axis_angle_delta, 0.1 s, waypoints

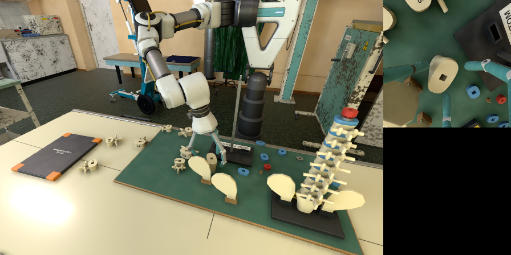R 519 -104 788, -11 23 -97, -40 88 25, 68, tips 0 -41 199, 35 20 199, -35 20 199. Base. Camera 1051 3 1253, -80 -30 -52, -34 94 -1

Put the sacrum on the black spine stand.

position: 0.0 0.0 0.0; rotation: -0.63 -0.48 -0.62 0.5; gripper: 5.2; thumb: 0.0 1.0 0.0; index: -0.9 -0.5 0.0; middle: 0.9 -0.5 0.0
base: 0.0 0.0 0.0
